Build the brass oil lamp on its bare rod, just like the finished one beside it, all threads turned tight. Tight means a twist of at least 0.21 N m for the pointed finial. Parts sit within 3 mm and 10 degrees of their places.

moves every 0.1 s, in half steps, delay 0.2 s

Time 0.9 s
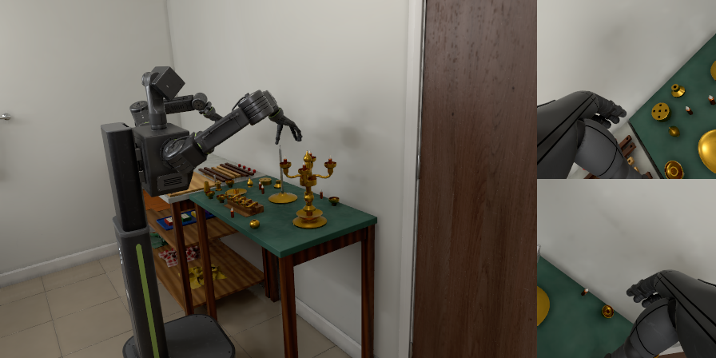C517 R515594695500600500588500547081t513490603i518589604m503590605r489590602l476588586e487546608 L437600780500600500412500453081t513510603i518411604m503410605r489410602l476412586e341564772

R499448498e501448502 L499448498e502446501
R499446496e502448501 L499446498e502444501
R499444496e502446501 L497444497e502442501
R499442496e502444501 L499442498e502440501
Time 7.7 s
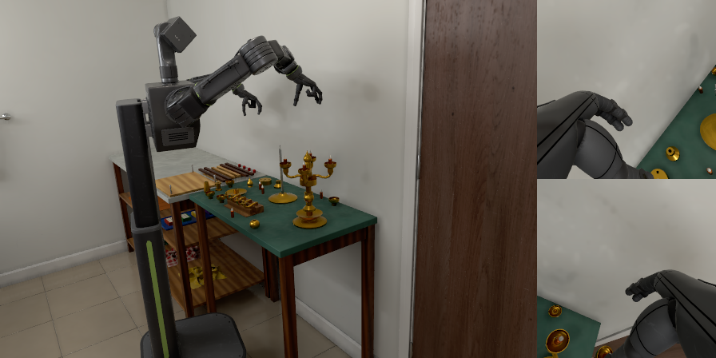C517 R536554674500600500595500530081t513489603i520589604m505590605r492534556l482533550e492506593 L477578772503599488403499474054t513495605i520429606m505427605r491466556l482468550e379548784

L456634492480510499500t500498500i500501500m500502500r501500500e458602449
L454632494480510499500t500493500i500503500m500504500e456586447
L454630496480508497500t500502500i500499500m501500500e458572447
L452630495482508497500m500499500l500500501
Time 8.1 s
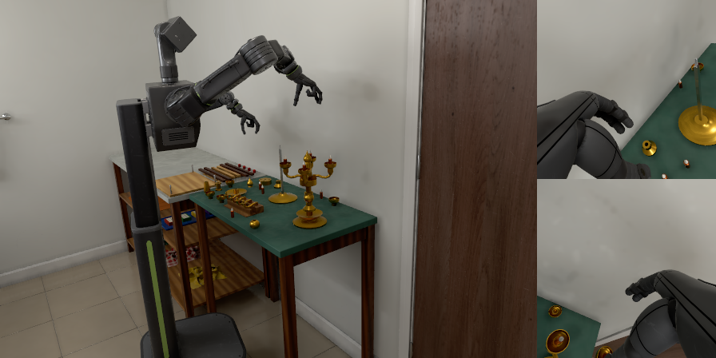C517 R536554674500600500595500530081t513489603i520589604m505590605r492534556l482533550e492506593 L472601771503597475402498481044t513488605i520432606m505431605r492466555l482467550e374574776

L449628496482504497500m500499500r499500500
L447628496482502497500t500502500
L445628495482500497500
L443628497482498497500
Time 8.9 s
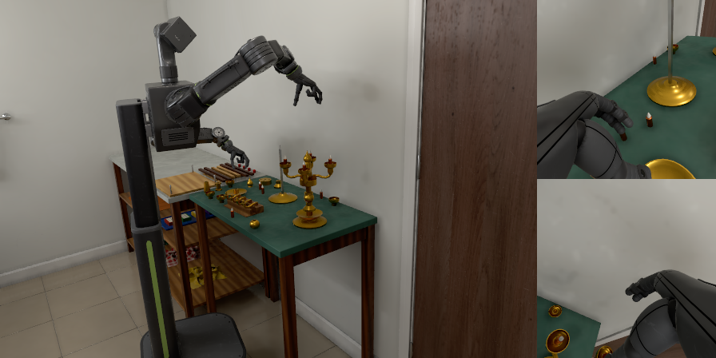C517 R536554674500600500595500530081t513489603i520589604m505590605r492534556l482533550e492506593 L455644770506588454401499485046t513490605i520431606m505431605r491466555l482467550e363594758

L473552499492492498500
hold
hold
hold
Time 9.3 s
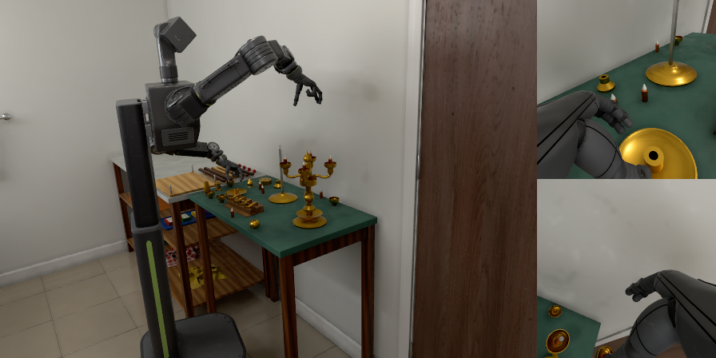C517 R536554674500600500595500530081t513489603i520589604m505590605r492534556l482533550e492506593 L448659770511584447402500479046t513490605i520431606m505431605r491466555l482467550e362600751

hold
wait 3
L498496499
hold
hold
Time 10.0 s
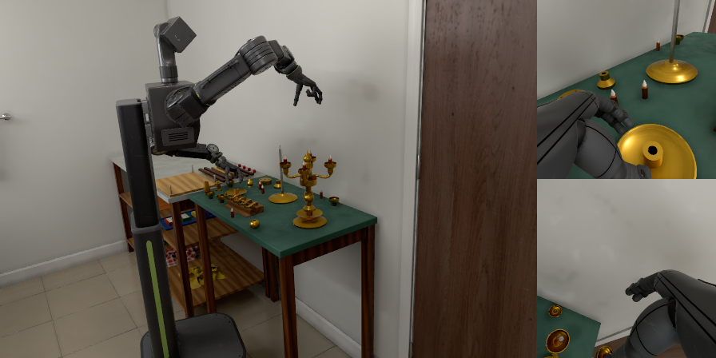C517 R536554674500600500595500530081t513489603i520589604m505590605r492534556l482533550e492506593 L448660770511584447402499479046t513490605i520431606m505431605r491466555l482467550e362600750

hold
L500514485t500497500i500503500m500503500
L502528476501498498500t500495500i500505500m500505500
L505540468m500505500
L506542469t500495500i500505500m500505500
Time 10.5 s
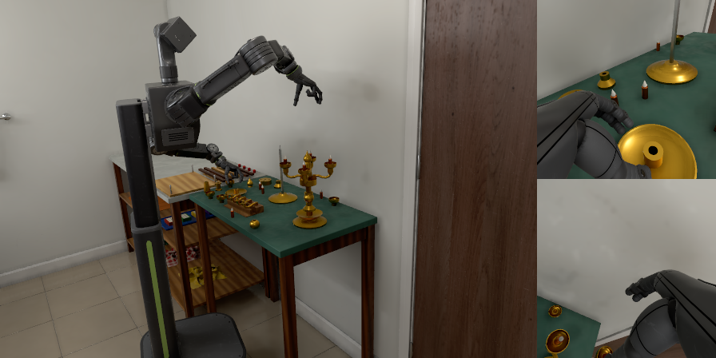C517 R536554674500600500595500530081t513489603i520589604m505590605r492534556l482533550e492506593 L448660770511584447402499479046t513490605i520432606m505432605r491466555l482467550e362600750

L505536472t500496500i500506500m500505500
L504528478502500501500t500496500i500506500m500505500
L500516485t500496500i500506500m500505500
Lt500495500i500506500m500505500
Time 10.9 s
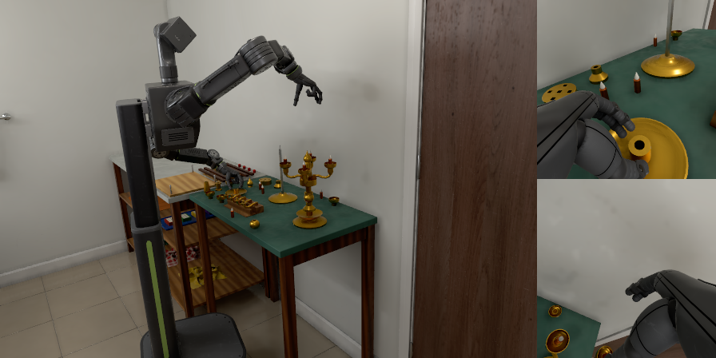C517 R536554674500600500595500530081t513489603i520589604m505590605r492534556l482533550e492506593 L449667765512584447402500478033t513484605i520439606m505438605r491466555l482467550e364604747

L499502498t500495500i500506500m500505500
L499500498t500495500i500501500m500505500
Lt500499499i500503499m500501499
Lt500492498i499506498m500503498r500500499l501500499
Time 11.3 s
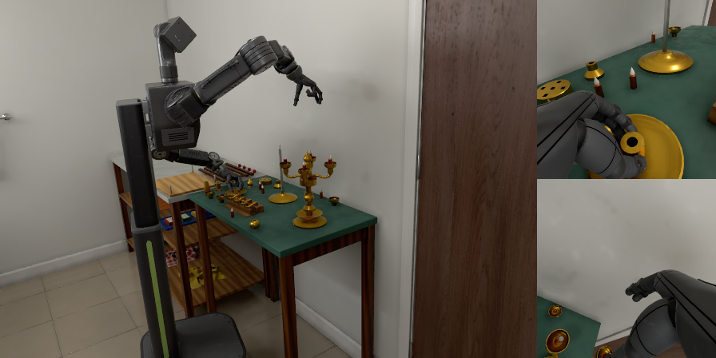C517 R536554674500600500595500530081t513489603i520589604m505590605r492534556l482533550e492506593 L449669764512584447402500478023t513479605i520445606m505444605r491466555l482467550e364605746

Lt501485495i499509497m500506497r500500497l501500498
Lt501481494i499510497m499508497
Ll501500498
Li498510497r500500498l501500498
Lr500500498
L498494499t502483495r500500498l500500498
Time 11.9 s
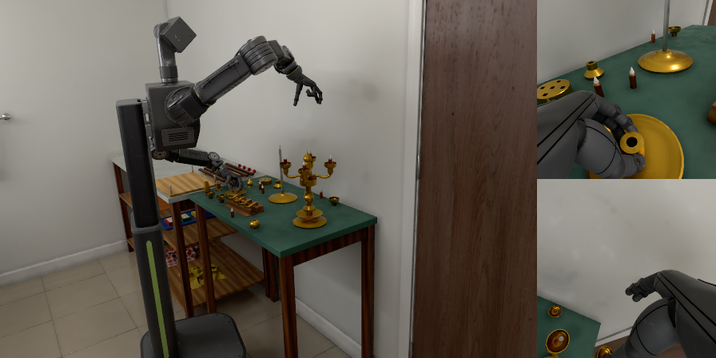C517 R536554674500600500595500530081t513489603i520589604m505590605r492534556l482533550e492506593 L449669764512584447402500478019t513478604i521446605m505445605r491466553l482467548e364605746

L498480499
L499460498r500500498l500500498
L503440497
L508426492
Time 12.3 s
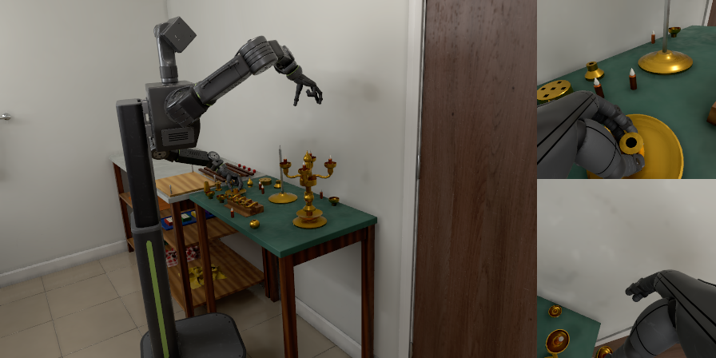C517 R536554674500600500595500530081t513489603i520589604m505590605r492534556l482533550e492506593 L449668764512584447402500478019t512478604i520446605m504445605r492467551l482467546e364604746

L519412484r500499498l500499498
L535400476498502499500
L548390468
L559384460
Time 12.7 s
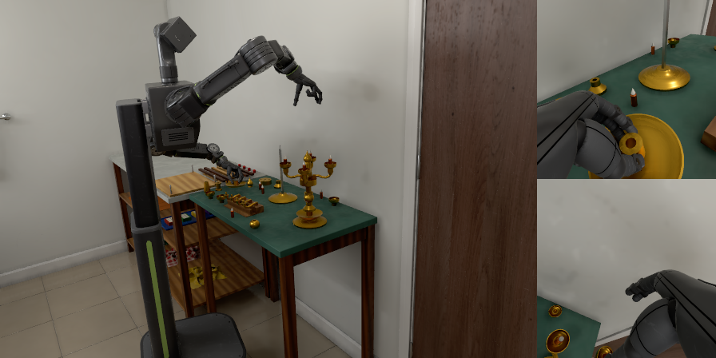C517 R536554674500600500595500530081t513489603i520589604m505590605r492534556l482533550e492506593 L451656763512584448402500478019t512478604i520446605m504446605r492466548l482466544e360600748

L562382457
L564382455t503483495r500499499l500499500
L566384454
L569386452
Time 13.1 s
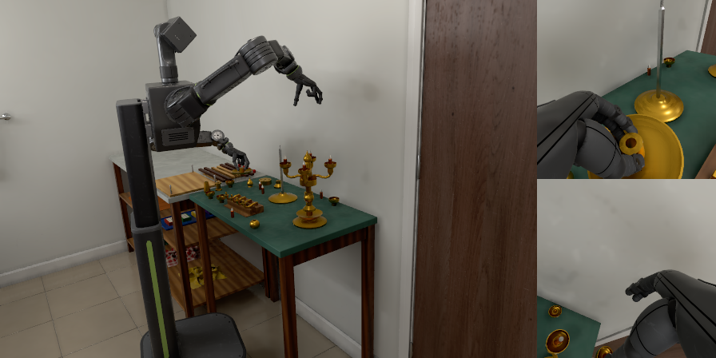C517 R536554674500600500595500530081t513489603i520589604m505590605r492534556l482533550e492506593 L461638757511584447402500479019t512478604i520446605m504446605r492466548l482466543e361596754

L571388451
L573392452
L578396451501498498500
L582400450
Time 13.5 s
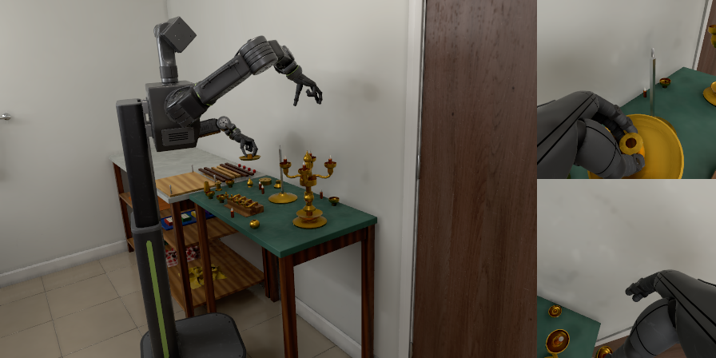C517 R536554674500600500595500530081t513489603i520589604m505590605r492534556l482533550e492506593 L473619749511584447402500479019t512478604i520446605m504446605r492465547l482465543e369594762

L589406448501496498500
L597416448e629490523
L605432450e632480517
L610456455501500498500e628480508
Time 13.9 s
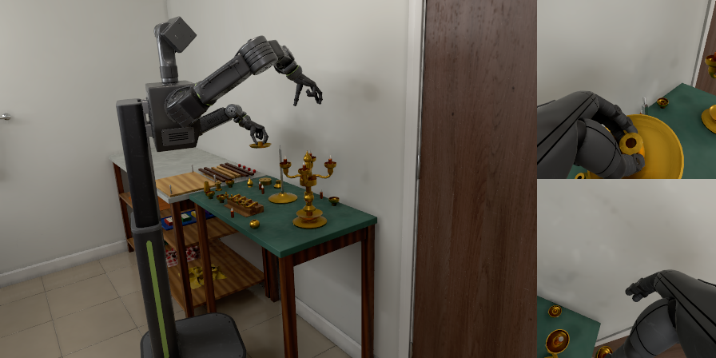C517 R536554674500600500595500530081t513489603i520589604m505590605r492534556l482533550e492506593 L487604741512584447403500478019t512478604i520446605m504446605r492465547l482465543e386593768

L596484466e605492494
L568514477501502498500
L539526488
L514522494
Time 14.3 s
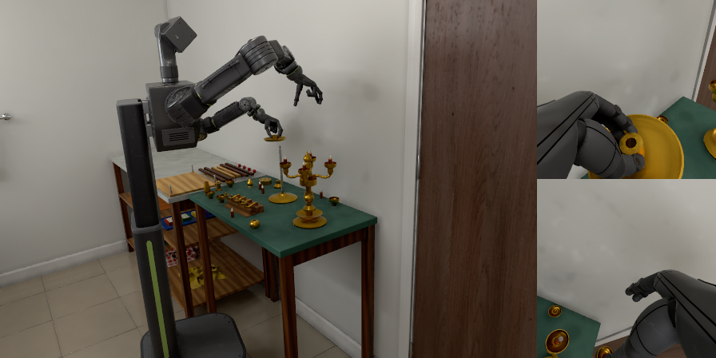C517 R536554674500600500595500530081t513489603i520589604m505590605r492534556l482533550e492506593 L504598735512584448403500478019t512478604i520446605m504446605r492465547l482465543e407590770

L503512497500500500500
hold
hold
hold
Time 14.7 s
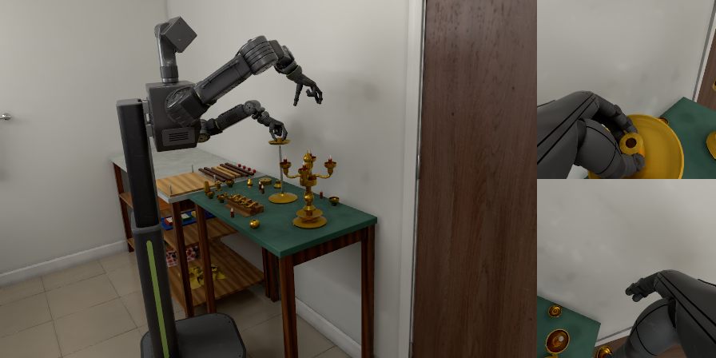C517 R536554674500600500595500530081t513489603i520589604m505590605r492534556l482533550e492506593 L508601734512584448402500478019t512478604i520446605m504446605r492465547l482465543e411592768

L499500498506500500500
L497504495512498501500
L497514495512498501500
L497524497
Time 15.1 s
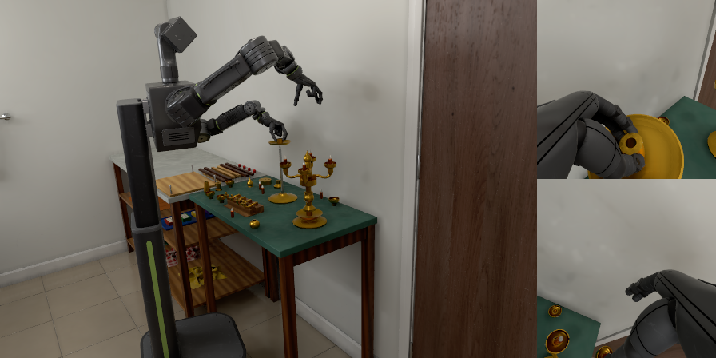C517 R536554674500600500595500530081t513489603i520589604m505590605r492534556l482533550e492506593 L508602734512585449402500478019t512478604i520446605m504446605r492465547l482465543e411592768

L499532498
L498536499
L498546499
L496556499
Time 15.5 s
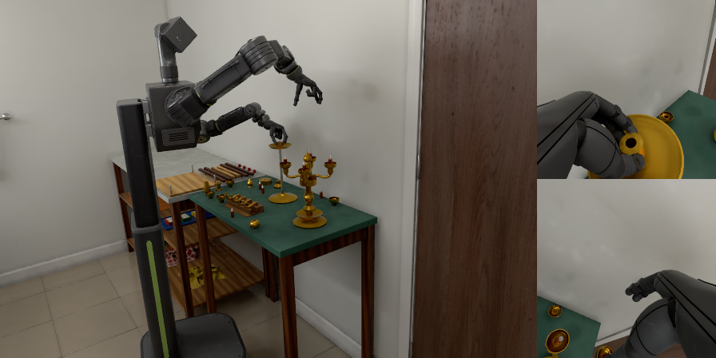C517 R536554674500600500595500530081t513489603i520589604m505590605r492534556l482533550e492506593 L508606733512587453403501477019t512478604i520446605m504446605r492465547l482465543e411593767

L497570497
L497580497
L499586498
L498586499
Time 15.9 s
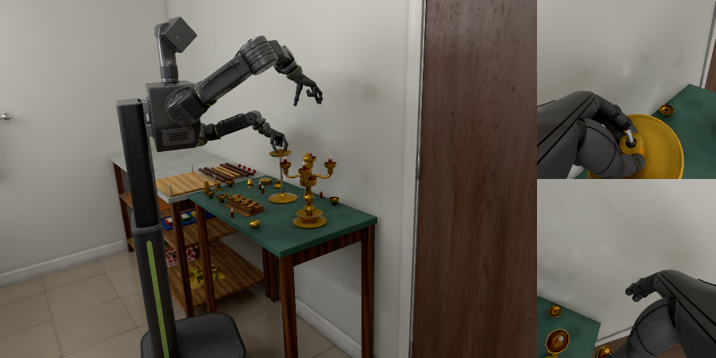C517 R536554674500600500595500530081t513489603i520589604m505590605r492534556l482533550e492506593 L508616734512587453403501477019t512478604i520446605m504446605r492465547l482465543e408596765

L498586499
L496588499
L498588499
L498588499
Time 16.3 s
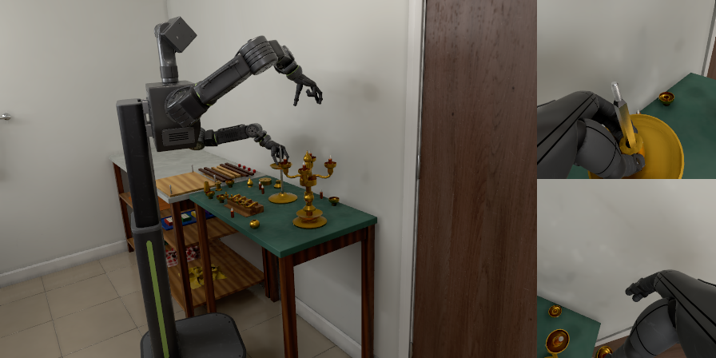C517 R536554674500600500595500530081t513489603i520589604m505590605r492534556l482533550e492506593 L508631734512587452403501477019t512478604i520446605m504446605r492465547l482465543e406600762

L499586498
L496586499
L498582499
L498576499
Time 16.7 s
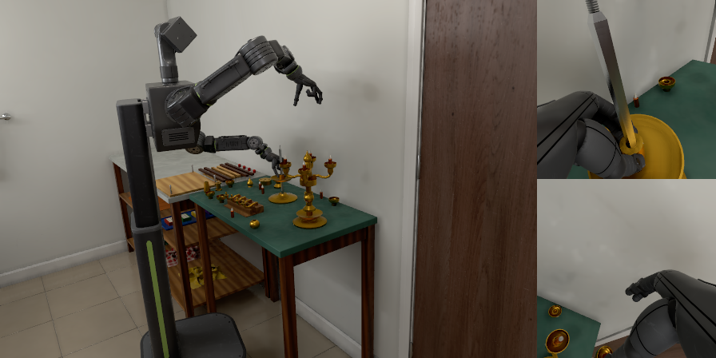C517 R536554674500600500595500530081t513489603i520589604m505590605r492534556l482533550e492506593 L508646734512587452403501477019t512478604i520446605m504446605r492465547l482465543e405603758

L498562499
L496546499
L496526499
Lt503482495i498511497m501506498r500499500
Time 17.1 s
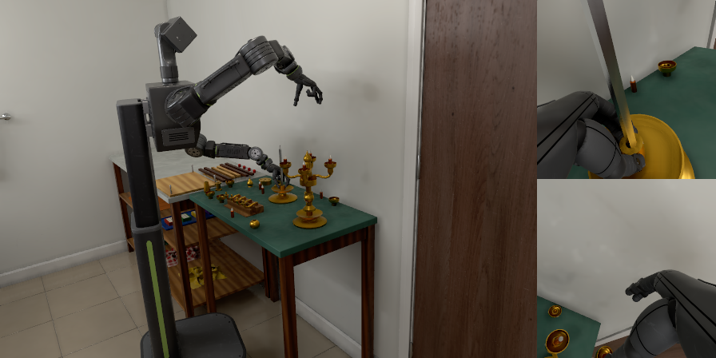C517 R536554674500600500595500530081t513489603i520589604m505590605r492534556l482533550e492506593 L508659734512587453403501477019t513478604i520446605m504446605r492465547l482465543e406606754

hold
hold
hold
Lt501491498i499506498m500503499
Lt500500499i500500499m499500500
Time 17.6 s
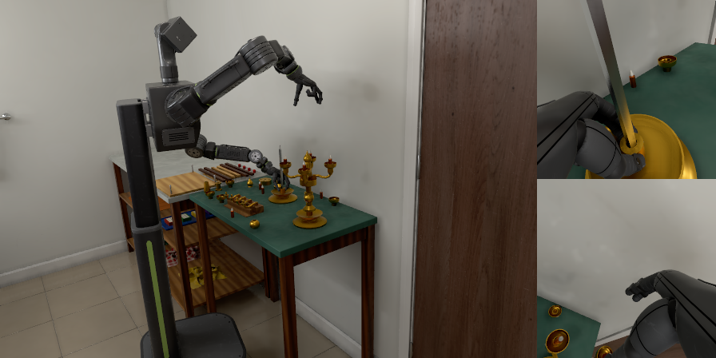C517 R536554674500600500595500530081t513489603i520589604m505590605r492534556l482533550e492506593 L508662734512587453403501477020t513478604i520446606m505445605r492464547l482465543e407607753

L498492501t500501500i500499500m500499500
L496486505t500501500i500498500m500498500
L496468515t500501500i500498500m500498500
L492452529t500502500i500497500m500497500
L489452555498498499500t500508500i500490500m500492500r500502502l500501502
L486464581498494499500t500511500i500487500m500488500r500502505l500501503
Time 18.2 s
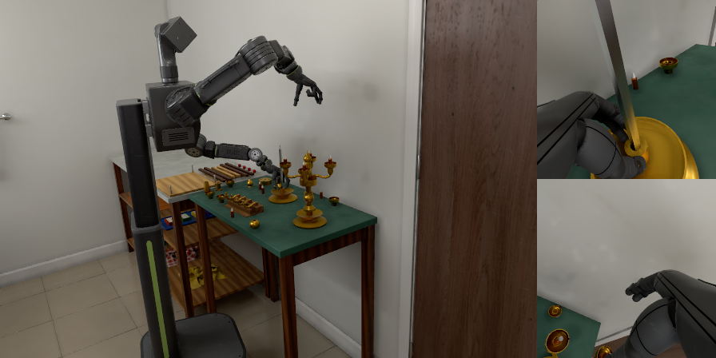C517 R536554674500600500595500530081t513489603i520589604m505590605r492534556l482533550e492506593 L507659735512587453403501477025t512480604i520444606m505443605r492464547l482465543e406606754

L485480608496490499500t500508500r500500504l501502504
L483492624496488499500i500495499r500500503l500501502
L482500634494488498500l501502503
L481506638494486498500r500500502
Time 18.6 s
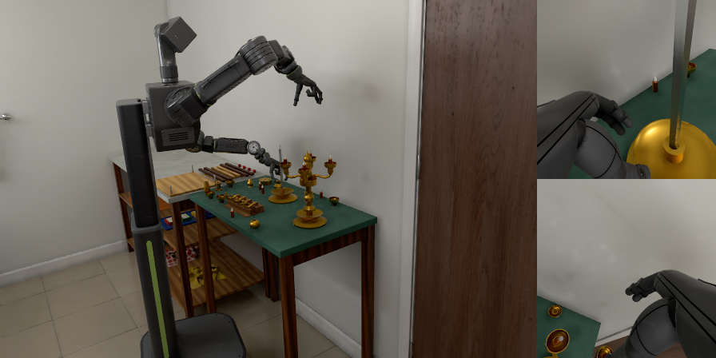C517 R536554674500600500595500530081t513489603i520589604m505590605r492534556l482533550e492506593 L506653746513587452403501475045t512490604i520432606m505433605r492466551l482466546e404602760

L481512638494486498500r500500502
L483514632496486499500l500500501
L486516612496488499500r500500502
L488516588498490499500
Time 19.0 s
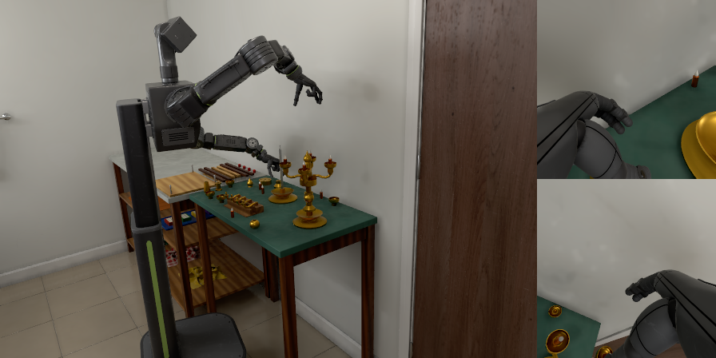C517 R536554674500600500595500530081t513489603i520589604m505590605r492534556l482533550e492506593 L503654772518585450406500467048t512491604i520430605m505431605r492466554l482468549e404598764

L492512554l500499501
hold
hold
hold
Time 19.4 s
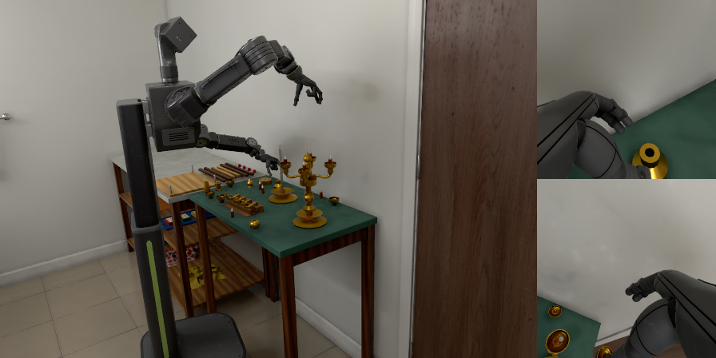C517 R536554674500600500595500530081t513489603i520589604m505590605r492534556l482533550e492506593 L501657786521584449407500462048t512491604i520430605m505431605r492466555l482467550e410597764

hold
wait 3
L497498495
hold
hold
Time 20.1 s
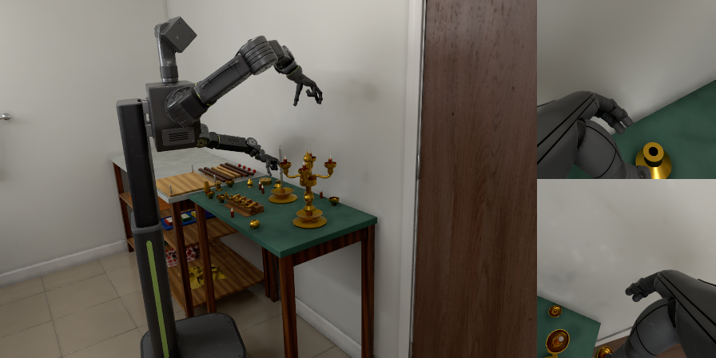C517 R536554674500600500595500530081t513489603i520589604m505590605r492534556l482533550e492506593 L501657787521584450408500462048t512491604i520430605m505431605r492466555l482467550e411597764

hold
hold
L503512488t500495500i500505500m500505500
L506528479
L510540472t500495500i500505500m500505500
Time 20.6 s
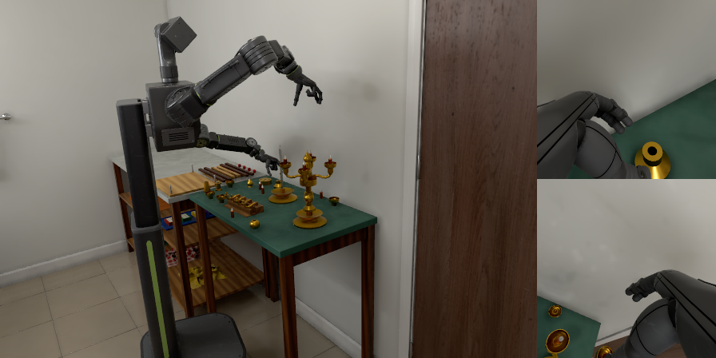C517 R536554674500600500595500530081t513489603i520589604m505590605r492534556l482533550e492506593 L501657787521584450408500462047t512491604i520430605m505431605r492466555l482467550e410597764

L510542470t500496500i500504500m500505500
L509534475t500496500i500504500m500505500
L505526481t500496500i500504500m500505500
L502514486t500496500i500504500m500505500
